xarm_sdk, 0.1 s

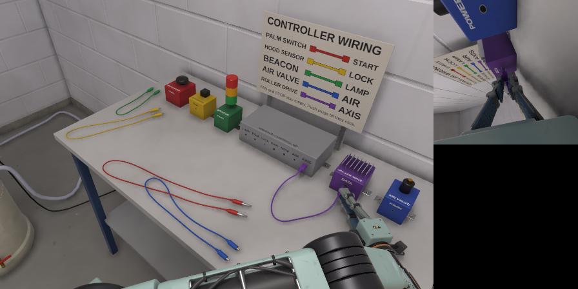R 717 -127 43, 68 73 -9, -7 -5 -100, 12. Base. Camera 16 -240 755, 58 50 -65, 66 -75 0
arm.set_servo_cartesian([716.9, -126.6, 43.3, -95.1, 1.1, -43.1])
arm.set_gripper_position(74)
base.move(0.0, 0.0, 0.0)

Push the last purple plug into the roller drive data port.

arm.set_servo_cartesian([725.1, -126.1, 43.5, -95.1, 1.2, -43.2])
arm.set_gripper_position(0)
